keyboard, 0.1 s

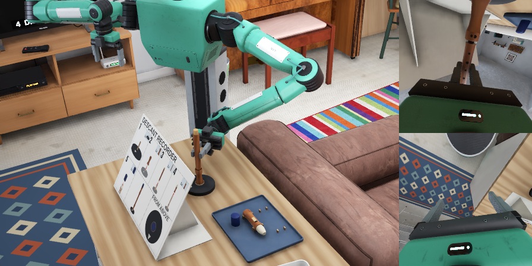R -413 856 1915, 0 100 0, 87 0 -49, 110. L -74 1038 1499, -38 -1 -92, 92 0 -38, 20. Base. Camera 1180, -3 54 84, 100 6 0

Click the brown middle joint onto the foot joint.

L> f2 x19
